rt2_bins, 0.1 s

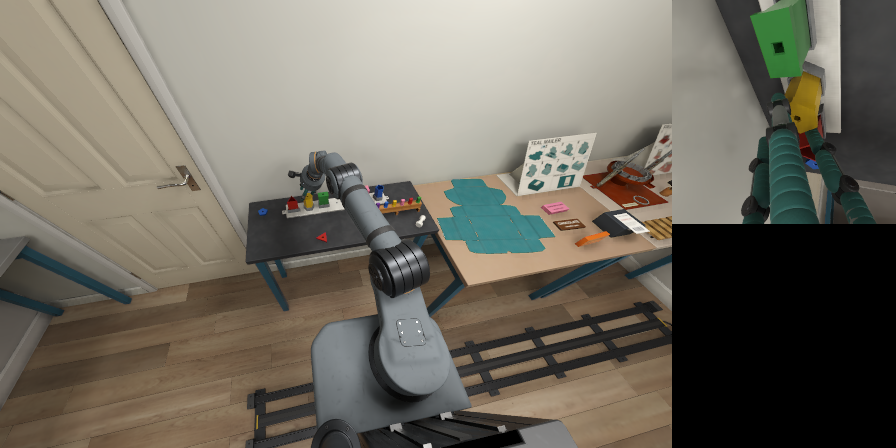R 825 173 107, 40 24 -89, -75 -47 -47, 50. Base. Head -9 52. Camera 7 155 884, 61 -10 -79, -16 -99 0

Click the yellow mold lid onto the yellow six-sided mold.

0 128 128 128 128 128 128 176 128 128 128 128 128
